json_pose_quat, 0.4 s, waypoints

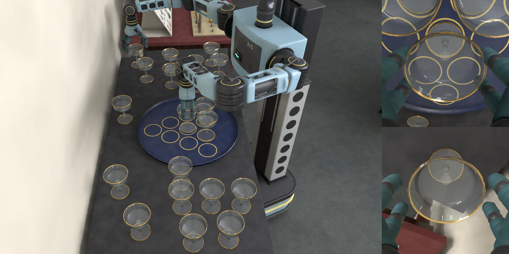R 412 -618 113, 0 0 -100, 99 16 0, 91, tips 19 -54 131, 19 54 132, -19 53 131, -19 -54 131. L 368 -23 116, 0 0 -100, 35 94 0, 69, tips 19 42 131, 19 -43 131, -19 -43 131, -19 43 131. Base. Camera 803 1015 1080, -29 -67 -69, -91 41 -1
{"right": {"position": [0.412, -0.618, 0.113], "rotation": [0.001, -0.647, -0.763, 0.000], "gripper": 0.091, "thumb": [0.019, -0.054, 0.131], "index": [0.019, 0.054, 0.132], "middle": [-0.019, 0.053, 0.131], "ring": [-0.019, -0.054, 0.131]}, "left": {"position": [0.368, -0.023, 0.116], "rotation": [0.002, 0.180, 0.984, 0.002], "gripper": 0.069, "thumb": [0.019, 0.042, 0.131], "index": [0.019, -0.043, 0.131], "middle": [-0.019, -0.043, 0.131], "ring": [-0.019, 0.043, 0.131]}, "base": [0.000, 0.000, 0.000]}

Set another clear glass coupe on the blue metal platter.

{"right": {"position": [0.413, -0.618, 0.104], "rotation": [0.000, -0.647, -0.763, -0.002], "ring": [-0.019, -0.053, 0.131]}, "left": {"position": [0.367, -0.023, 0.107], "rotation": [0.001, 0.181, 0.984, 0.002], "gripper": 0.055, "thumb": [0.019, 0.033, 0.131], "index": [0.019, -0.028, 0.130], "middle": [-0.019, -0.030, 0.131], "ring": [-0.019, 0.028, 0.130]}}
